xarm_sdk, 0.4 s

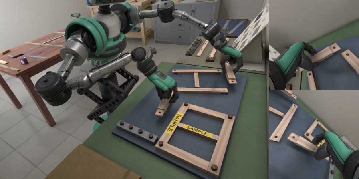R 469 -291 81, 0 0 -100, 99 -12 0, 24, tips 15 26 124, 24 65 125, 7 66 125, -10 41 57, -21 40 52. L 713 -2 73, 0 -1 -100, -99 -13 0, 24, tips 16 -26 124, 24 -65 126, 7 -65 125, -10 -43 56, -22 -42 51. Base. Camera 604 -827 519, -38 73 -56, 92 37 -13
right.set_servo_cartesian([468.6, -291.0, 80.6, -179.8, 0.2, 83.3])
right.set_gripper_position(214)
right.move_thumb(14.7, 26.2, 124.3)
right.move_index(24.2, 64.9, 125.3)
right.move_middle(6.8, 65.7, 124.9)
right.move_ring(-9.6, 41.0, 57.3)
right.move_little(-21.1, 40.1, 52.2)
left.set_servo_cartesian([712.6, -2.2, 73.4, -179.8, -0.3, -82.6])
left.set_gripper_position(213)
left.move_thumb(15.6, -25.8, 124.2)
left.move_index(23.7, -64.6, 125.9)
left.move_middle(7.3, -65.0, 125.3)
left.move_ring(-10.2, -42.9, 55.5)
left.move_little(-22.0, -41.9, 50.7)
base.move(0.0, 0.0, 0.0)

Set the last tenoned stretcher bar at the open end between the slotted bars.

right.set_servo_cartesian([494.4, -250.7, 80.6, -179.6, 0.3, 85.5])
right.set_gripper_position(83)
right.move_thumb(18.7, 55.1, 114.3)
right.move_index(21.8, 49.6, 120.3)
right.move_middle(6.0, 51.9, 119.0)
right.move_ring(-10.1, 43.3, 55.6)
right.move_little(-21.1, 40.9, 51.7)
left.set_servo_cartesian([717.3, -17.5, 50.8, -179.6, -0.6, -81.6])
left.set_gripper_position(81)
left.move_thumb(19.7, -55.6, 113.3)
left.move_index(21.2, -47.4, 119.9)
left.move_middle(6.3, -53.0, 120.3)
left.move_ring(-10.3, -43.2, 55.2)
left.move_little(-21.5, -41.9, 50.7)
base.move(0.0, 0.2, 0.0)
